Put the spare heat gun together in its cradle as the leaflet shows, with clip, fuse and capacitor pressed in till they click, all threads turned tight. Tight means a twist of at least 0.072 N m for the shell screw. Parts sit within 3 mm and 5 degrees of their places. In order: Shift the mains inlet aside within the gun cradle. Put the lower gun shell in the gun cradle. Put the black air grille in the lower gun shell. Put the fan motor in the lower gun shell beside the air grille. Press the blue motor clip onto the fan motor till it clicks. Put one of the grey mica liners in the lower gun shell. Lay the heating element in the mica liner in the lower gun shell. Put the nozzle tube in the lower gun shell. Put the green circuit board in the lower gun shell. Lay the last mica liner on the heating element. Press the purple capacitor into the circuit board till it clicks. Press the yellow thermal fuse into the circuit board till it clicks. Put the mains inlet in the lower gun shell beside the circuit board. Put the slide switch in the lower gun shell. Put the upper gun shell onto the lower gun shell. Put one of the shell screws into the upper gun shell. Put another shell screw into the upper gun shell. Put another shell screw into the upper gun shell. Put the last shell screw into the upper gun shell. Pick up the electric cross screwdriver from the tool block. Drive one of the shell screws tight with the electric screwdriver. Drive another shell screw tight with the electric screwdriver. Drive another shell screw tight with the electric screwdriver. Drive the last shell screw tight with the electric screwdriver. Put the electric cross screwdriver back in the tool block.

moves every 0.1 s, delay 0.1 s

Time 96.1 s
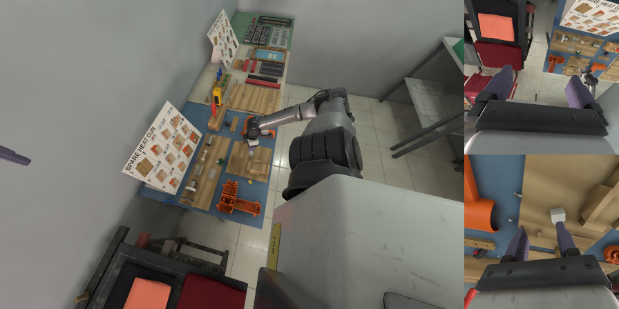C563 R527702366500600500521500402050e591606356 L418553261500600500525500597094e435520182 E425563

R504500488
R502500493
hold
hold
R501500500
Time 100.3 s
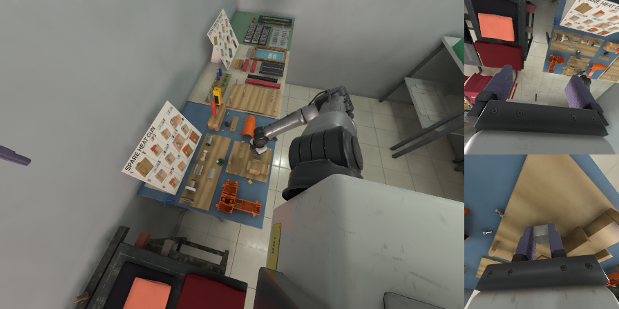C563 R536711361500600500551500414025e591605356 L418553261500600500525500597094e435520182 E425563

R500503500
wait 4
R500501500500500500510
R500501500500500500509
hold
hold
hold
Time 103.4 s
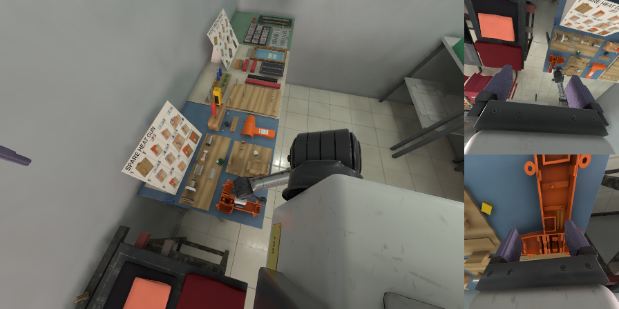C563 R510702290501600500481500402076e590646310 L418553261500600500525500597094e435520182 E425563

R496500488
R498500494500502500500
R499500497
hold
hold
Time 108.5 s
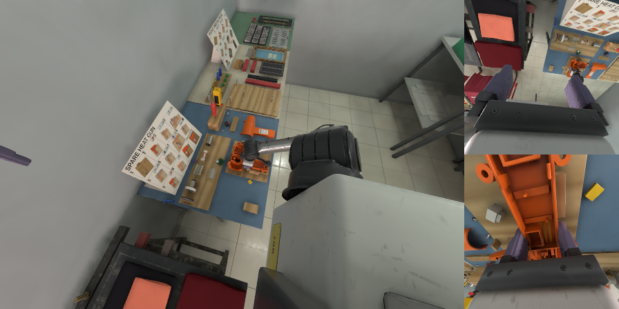C563 R522704341502600508476508403051e598628333 L418553261500600500525500597094e435521182 E425563

hold
R500500500
R500501499501500500500
R499502499
R499503500
R500503500
hold
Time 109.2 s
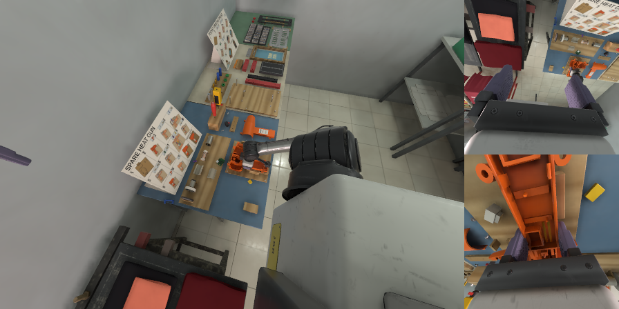C563 R522705341502600509476509403051e597629332 L418553261500600500525500597094e435521182 E425563

R500501498499500500500
R500502499497500501500
R500504499495501501500
R500505500495501501500
R500505500496500501500
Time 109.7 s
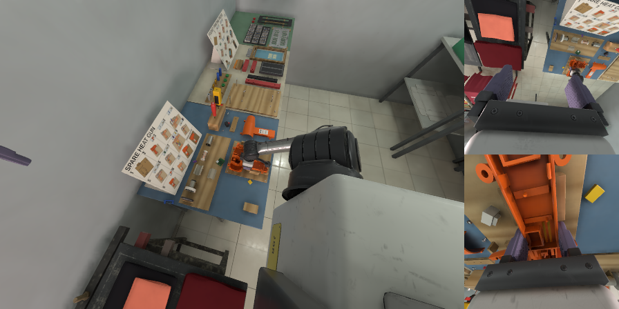C563 R522706340501600505476505403051e597629332 L418553261500600500525500597094e435521182 E425563

R501505499498500501500
R501504500
R500502500
hold
hold
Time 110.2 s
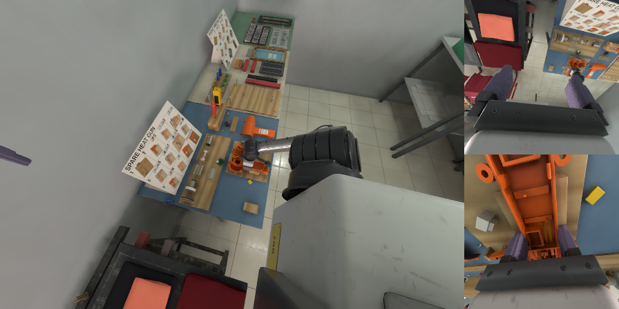C563 R522708340500600501475501403051e597629333 L418553261500600500525500597094e435521182 E425563

R500501500500500500510
R500501500500500500507
hold
hold
hold
hold
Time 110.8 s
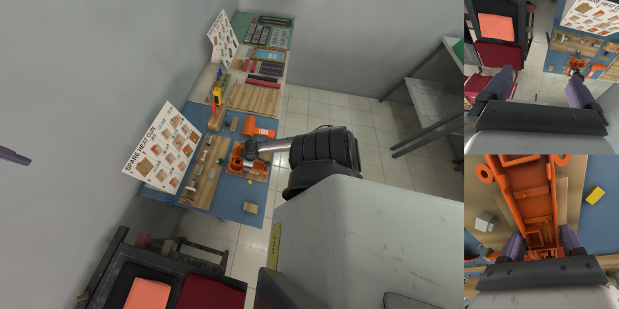C563 R522709340500600501475500403058e597629333 L418553261500600500525500597094e435521182 E425563

hold
hold
R500490500
R499479499
R496471498
R490469494500500500486
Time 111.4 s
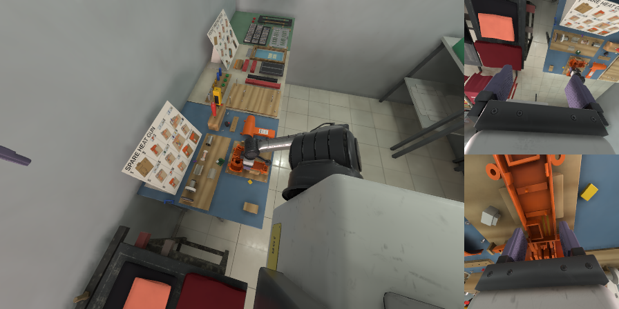C563 R522703340500600501475501403058e598627334 L418553261500600500525500597094e435521182 E425563

R476480485
R462492477
R454498472e463535493
R455499472
R456499472
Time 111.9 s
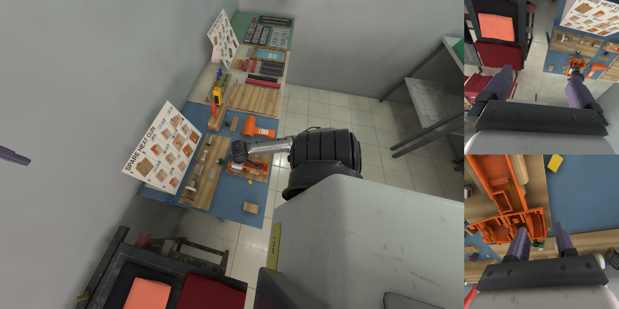C563 R505695330500600501475501403044e588634334 L418553261500600500525500597094e435520182 E425563

R455499473
R454499472
R455499472
R456499472
R455499472499500500500
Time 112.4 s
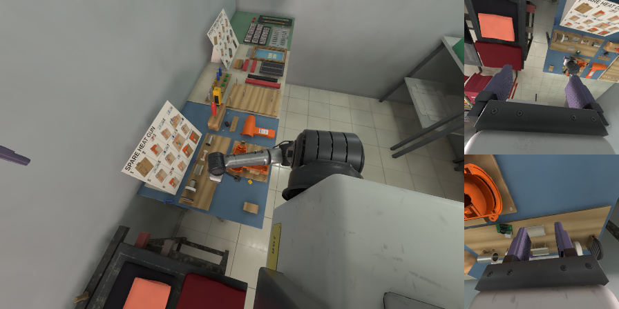C563 R481694314500600501475501403044e564649327 L418552261500600500525500597094e435520182 E425563

R456499473
R456499473
R456499473
R457499473
R461498476
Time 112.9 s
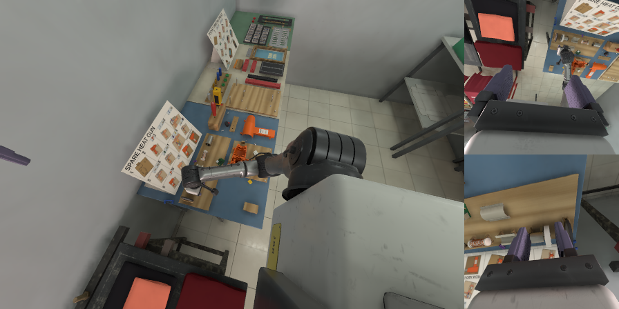C563 R456694299500600500475500403044e538656316 L418552261500600500525500597094e435520182 E425563

R468499480
R477499486
R485499490
R491500494
R495500497
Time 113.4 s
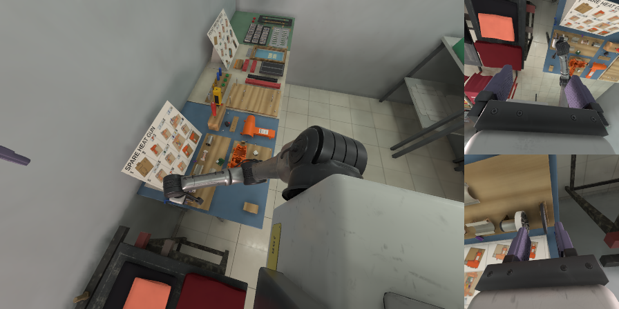C563 R443693290500600500475500403044e522656308 L418552261500600500525500597094e435520182 E425563

R498500499
hold
hold
R500508500500500500468
R500516500
R500517500
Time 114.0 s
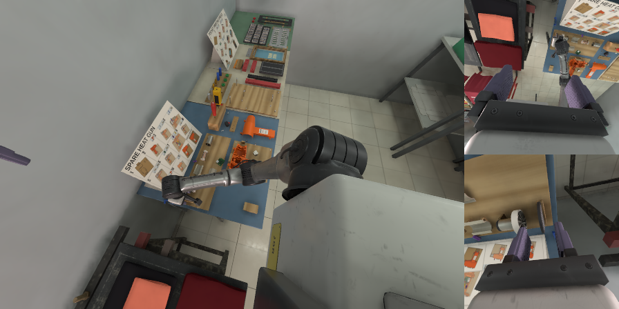C563 R442695290500600500475500403044e521656307 L418552261500600500525500597094e435520182 E425563

R500514500
R500511501
R500509500
R500507500
R500505500
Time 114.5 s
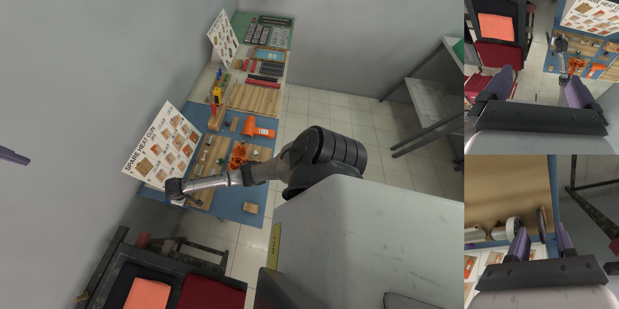C563 R442702290500600500475500403041e522657306 L418553261500600500525500597094e435520182 E425563

hold
hold
R500500500500500500486
hold
hold
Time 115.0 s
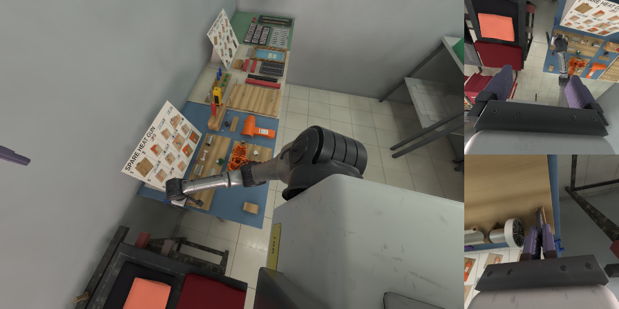C563 R442703290500600500475500403005e522657306 L418552261500600500525500597094e435520182 E425563

hold
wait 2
R500491500
R500481500
R501471501
R505465504
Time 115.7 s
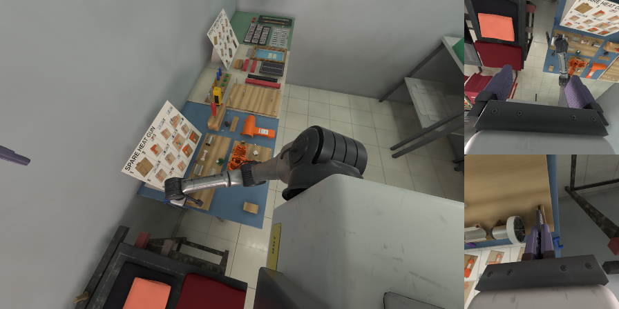C563 R442699290500600500475500403004e522657307 L418553261500600500525500597094e435520182 E425563

R519472513
R534484522
R543493528
R544498529
R544500529
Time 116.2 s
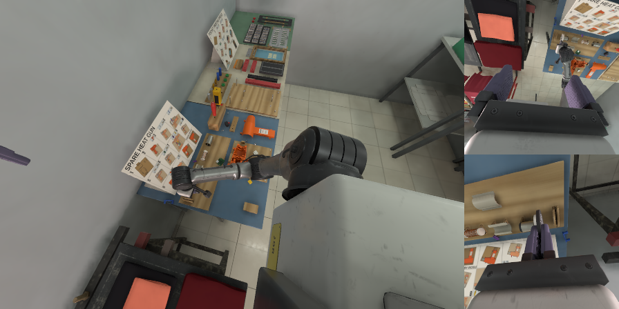C563 R454687298499600500475500403004e533656315 L418553261500600500525500597094e435520182 E425563

R544500529
R544501529
R544502529
R543502529
R543503529
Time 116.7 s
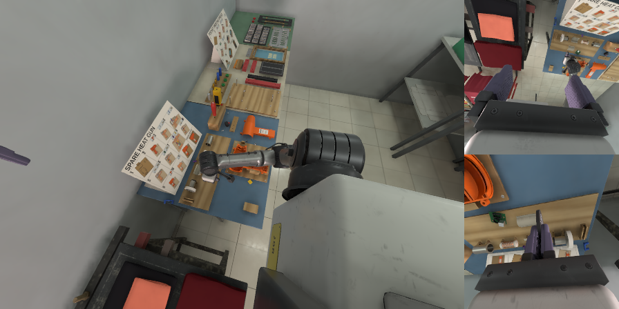C563 R478687314500600500475500403004e559651326 L418552261500600500525500597094e435520182 E425563

R543504528
R541504527
R535505524
R528506519
R517509511
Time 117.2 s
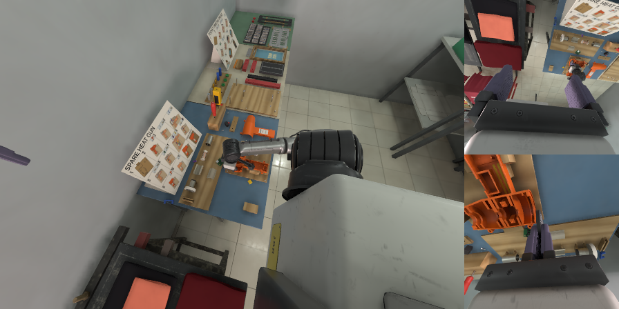C563 R500689329500600500475500403004e582638334 L418553261500600500525500597094e435520182 E425563

R508511504
R502510501
R500507500
hold
hold
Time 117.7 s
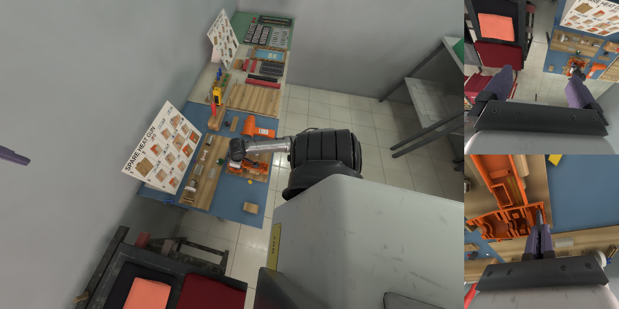C563 R505694333500600500475500403004e586636334 L418553261500600500525500597094e435520182 E425563

hold
R500501500
R500503500499501500500
R500504500499502500500
R500504500500501500500
R500505500
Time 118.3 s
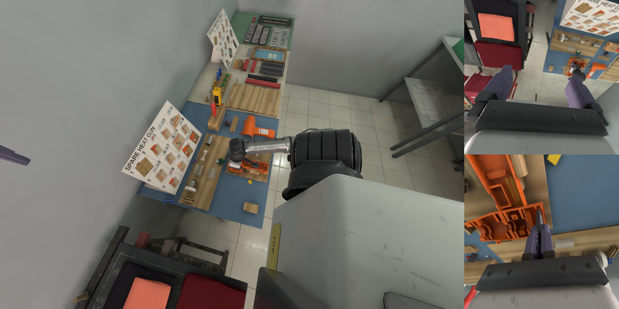C563 R505695332500600499474499403004e586636333 L418552261500600500525500597094e435520182 E425563

R500505500
R500505500
R501505500
R502506500
R501506500
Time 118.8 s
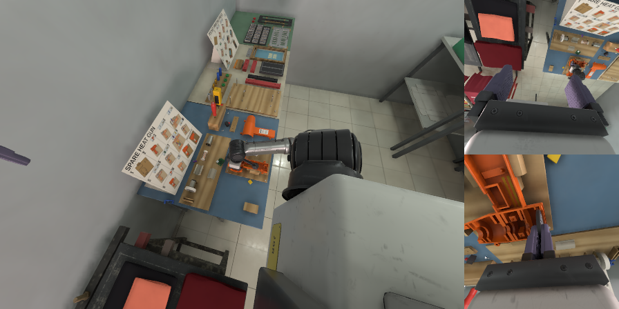C563 R505698333500600500474500403004e586637332 L418552261500600500525500597094e435520182 E425563

R499504500
R499504500
R500504500
R500503500
R500502500
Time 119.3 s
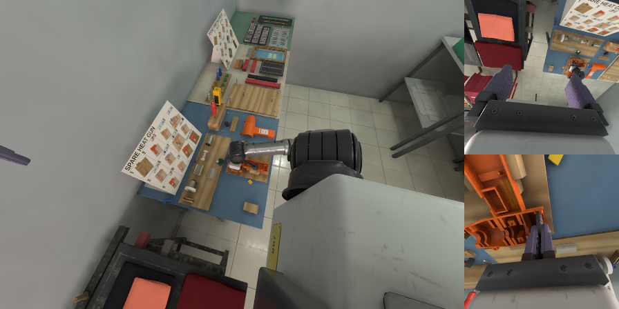C563 R505701333500600500474500403004e585638332 L418553261500600500525500597094e435520182 E425563

hold
hold
R500500500
hold
R500500500500500500510
R500500500500500500507
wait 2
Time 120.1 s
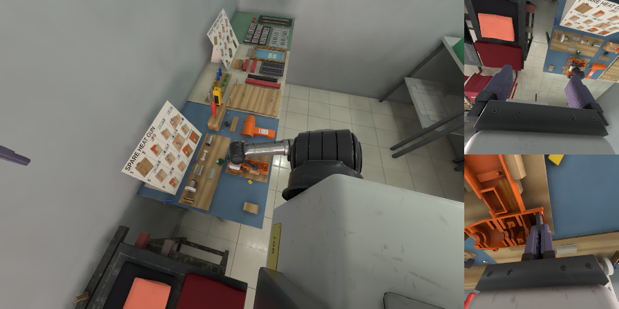C563 R505701333500600500474500403006e585638332 L418552261500600500525500597094e435520182 E425563

hold
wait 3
R500490500
R500478500e503496503
R498470500500499500500
R494469497500495500540
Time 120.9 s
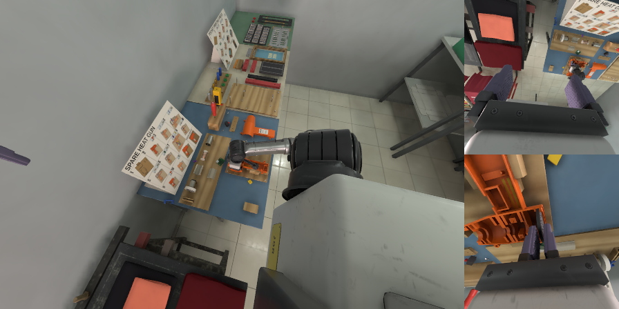C563 R505696333500600500474500403011e586637332 L418552261500600500525500597094e435520182 E425563

R478482491500484500540
R462497483500472500540
R454505480500467500540
R455507480500467500540
R456508480500466500540
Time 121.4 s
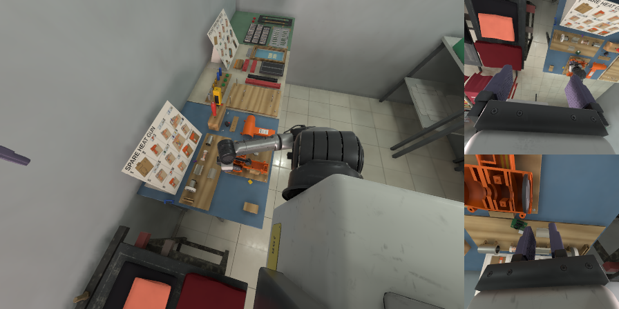C563 R491689326500600500510500400031e572638340 L418552261500600500525500597094e435520182 E425563

R455508479500466500540
R455508479500467500500
R455507480499467500500
R455507480499467501500e453506491
R456508480500467501500e454505489
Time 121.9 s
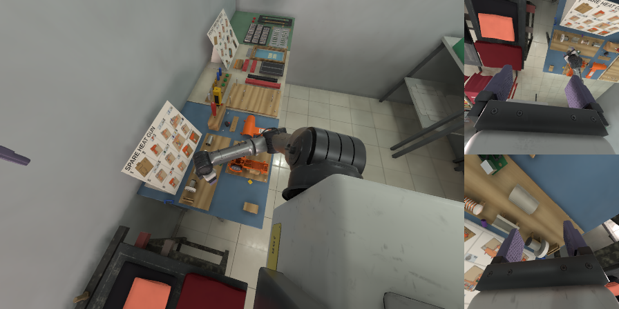C563 R467694315501600500567499426076e544643340 L418552261500600500525500597094e435520182 E425563

R461508481500470500500
R467506485500475500500
R475504489500482501500
R483503492500488501500
R491502496500492500500
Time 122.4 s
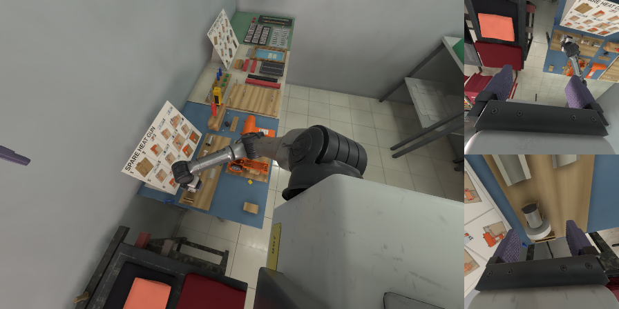C563 R447698306500600500595500468080e523644335 L418552261500600500525500597094e435520182 E425563

R495501498500496500500
hold
hold
hold
hold
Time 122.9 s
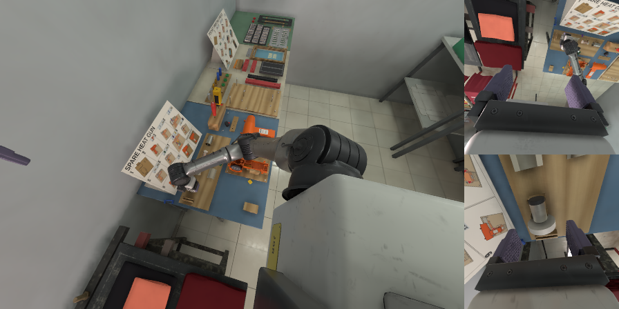C563 R444698304500600500597500476080e520644334 L418552261500600500525500597094e435520182 E425563

R500508500500500500486
R499516501
R500517500500499500500
R500513500
R500511500
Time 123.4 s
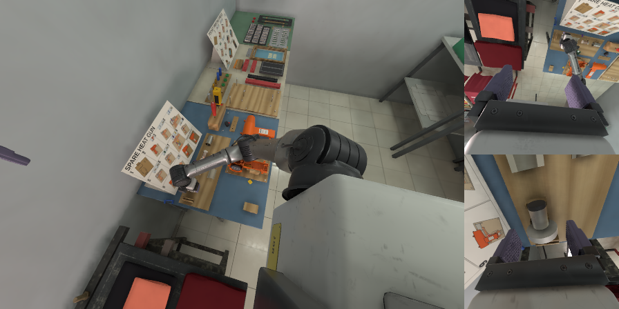C563 R444704304500600500597500477075e520645332 L418552261500600500525500597094e435520182 E425563

R500510500
R500507500
R500505500
hold
hold
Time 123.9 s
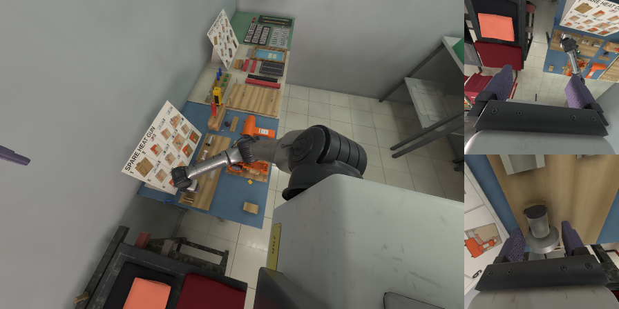C563 R444708304500600500597500476066e520646331 L418552261500600500525500597094e435520182 E425563

R500500500500500500489
hold
hold
hold
hold
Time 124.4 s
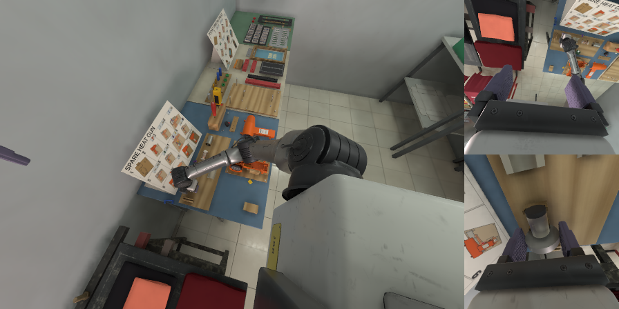C563 R444708304500600500597500477057e520646331 L418552261500600500525500597094e435520182 E425563

hold
R500491500500500500497
R501481501
R506473505
R515470509
R528475515
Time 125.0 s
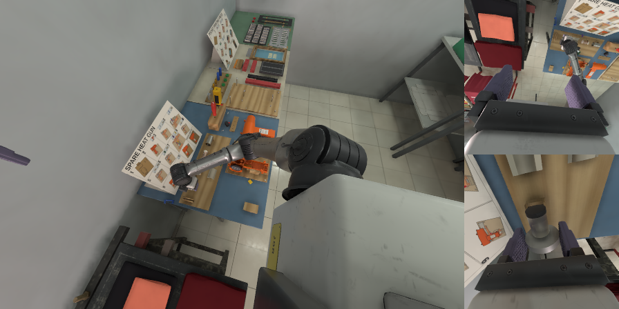C563 R446699306500600500597500477057e521644334 L418552261500600500525500597094e435520182 E425563

R539484521
R545489523
R545489524
R544490524
R544491524500501500500e542474523
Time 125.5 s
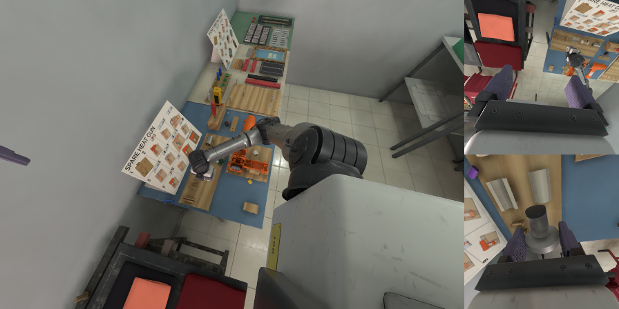C563 R468691317500600500597500477057e540636348 L418552261500600500525500597094e435520182 E425563

R545492524e541470522
R545493524
R545494525
R545495524
R544497523
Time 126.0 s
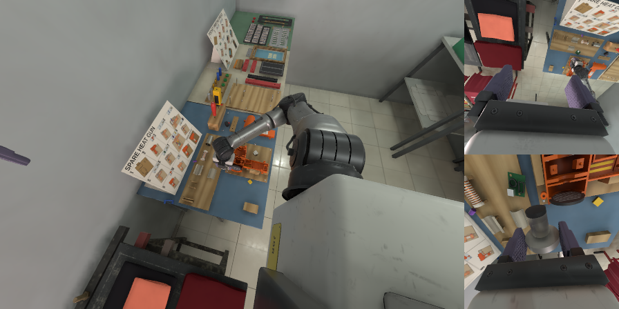C563 R492687331500600500597500476057e561618361 L418553261500600500525500597094e435520182 E425563

R540501522
R526512515
R511523505
R503523499
R500516500
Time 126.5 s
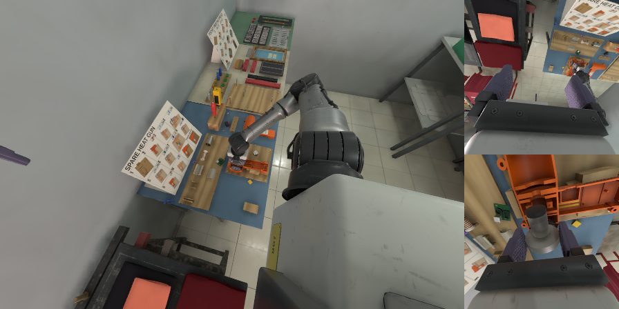C563 R507693338500600500597500476057e570602367 L418552261500600500525500597094e435520182 E425563

R500509502
R500506500
hold
hold
hold
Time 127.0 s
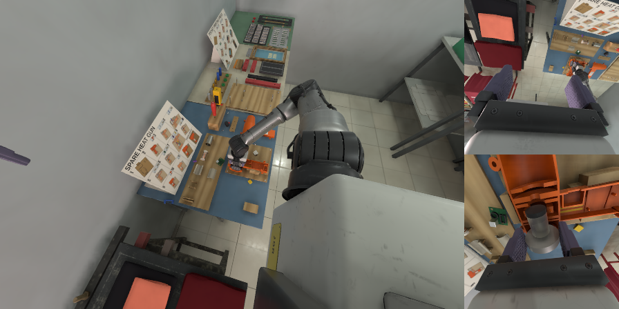C563 R507697338500600500597500476057e570606365 L418552261500600500525500597094e435520182 E425563

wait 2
R500502501
R499504501501500499500
R499505500
R499505499
R501506500
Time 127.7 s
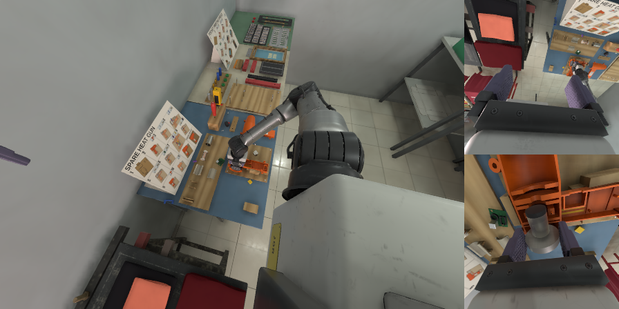C563 R506699339501600501597500476057e570608364 L418552261500600500525500597094e435520182 E425563

R501506500
R500505500
R500505500
R500505500
R500505500
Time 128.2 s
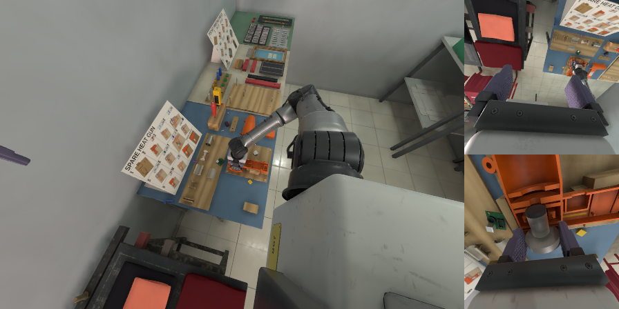C563 R506702339501600501597500476057e570611363 L418552261500600500525500597094e435520182 E425563

R500505500
R500503501
R500501500
hold
R500500500
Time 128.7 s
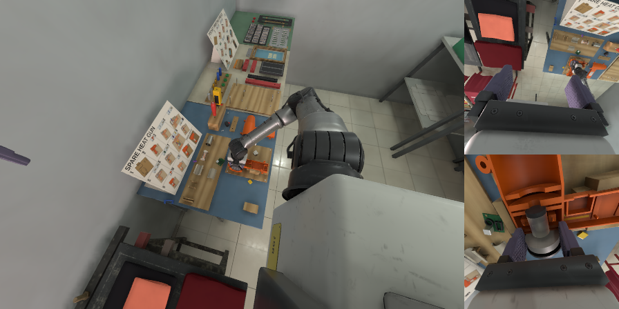C563 R507704339501600501597500476057e570612362 L418552261500600500525500597094e435520182 E425563

hold
R500500500500500500507
hold
hold
hold
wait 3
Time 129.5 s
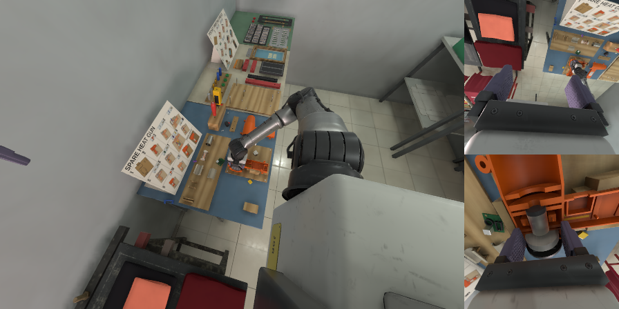C563 R507704339501600501597500476064e570612362 L418552261500600500525500597094e435520182 E425563

hold
R500490500
R499479500
R499471501
R495469498500501500515e499481509
R480480490e494509497
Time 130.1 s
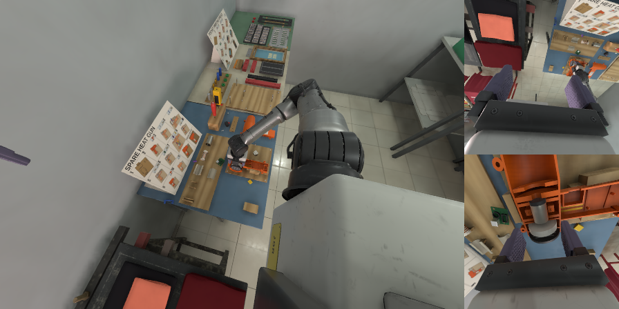C563 R506694339501600501597500476064e569606365 L418553261500600500525500597094e435520182 E425563

R463494481
R454504475499501500500
R453507476500502500500
R454508477500502500500
R454509476
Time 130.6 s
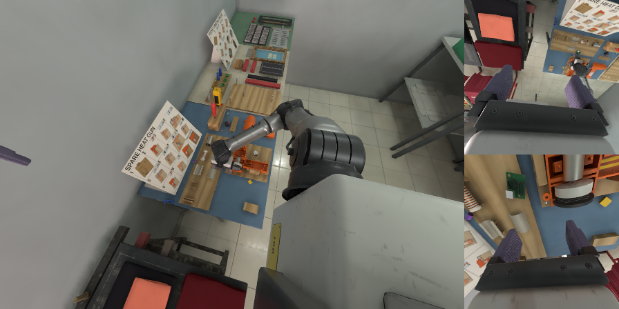C563 R485693328501600501596499473079e560623358 L418553261500600500525500597094e435520182 E425563

R454509476500501500500
R454508477500502500500
R454508477
R455509477500501501500
R455509476500501501500
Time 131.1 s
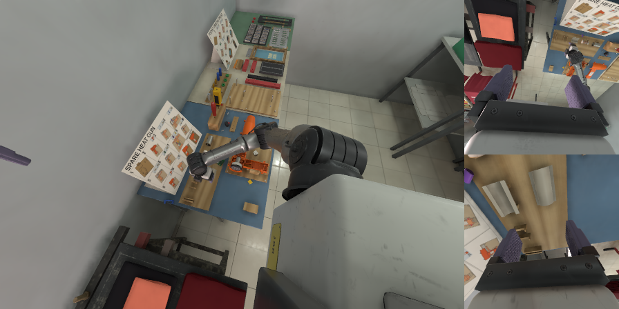C563 R460698315501600500596499471079e538639344 L418553261500600500525500597094e435520182 E425563

R454509476500502500500
R454509477
R454509477500501501500
R455509477500501501500
R456509477500502501500
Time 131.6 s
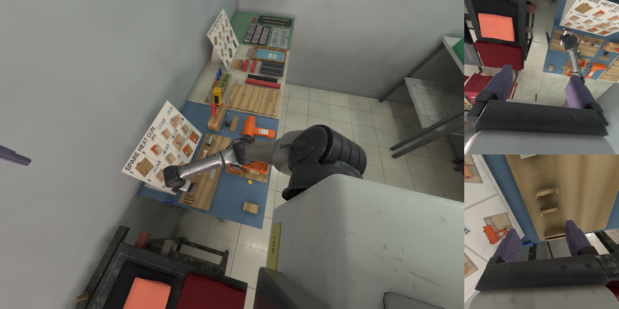C563 R435703302501600500595499468079e514645329 L418553261500600500525500597094e435520182 E425563

R461508480
R468507484
R477507488500501500500
R484505491
R486505495
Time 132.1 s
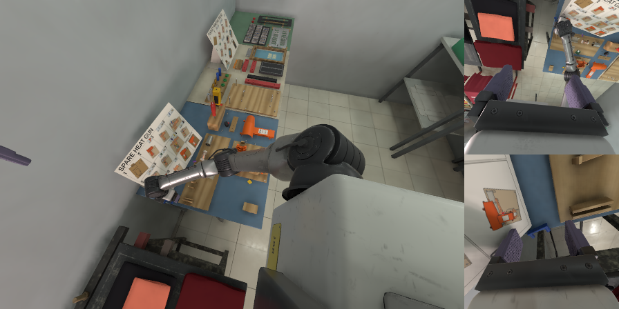C563 R419706293501600500594499465076e495643314 L418553261500600500525500597094e435520182 E425563

R487504497
R489504499
hold
hold
hold
R493501497
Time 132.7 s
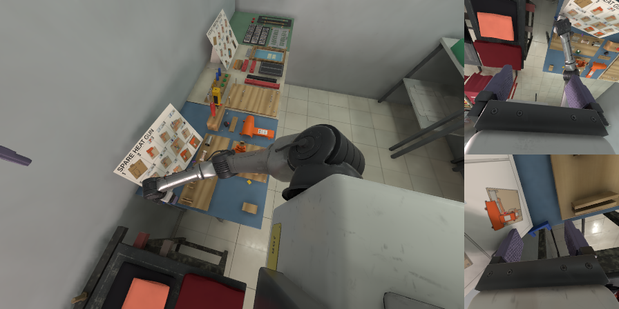C563 R418706292501600501593500464075e493642312 L418553261500600500525500597094e434520182 E425563

R497499495499496501500
R496498493498492501500
R494498492498489500500
R491499492499487501500
R489501491499485502500
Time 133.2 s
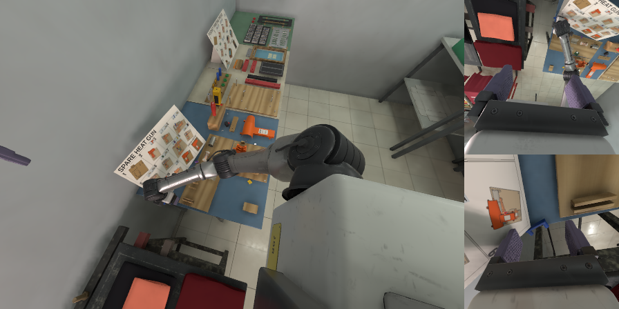C563 R419706290501600500596499470077e494643312 L418553261500600500525500597094e435520182 E425563

R486501488498484502500
R483502484497484502500
R481503486497486502500
R480504491498488502500
R480504495498491502503
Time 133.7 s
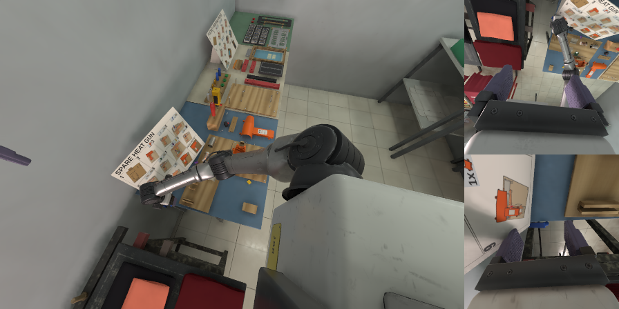C563 R417707286502600501600498491073e490641310 L418553261500600500525500597094e434520182 E425563

R480505498
R481504502
hold
hold
hold
